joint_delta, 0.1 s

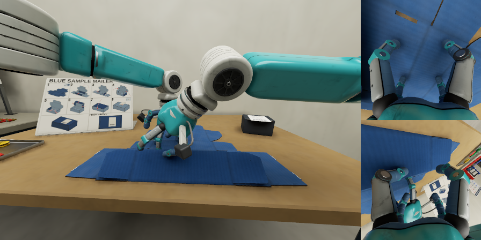R joints 74 32 -69 110 49 -57 42, 457 60 82, 39 59 -70, 40 58 71, 74, tips 0 -41 122, 47 0 123, 0 46 123, -46 0 123. L joints 91 15 -85 48 96 -79 -66, 566 40 15, 0 0 -100, 44 90 0, 106, tips 0 59 123, 59 0 124, 0 -60 123, -60 0 123. Torso joints 366. Base. Head 0 14. Camera 170 0 207, 97 0 -25, 0 -100 0

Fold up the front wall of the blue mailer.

R487497490463497534467501t500499501i501500500m500500500r500500500 L494498496500495508503499t500501500i504500499m500502501r502500501 B500500500
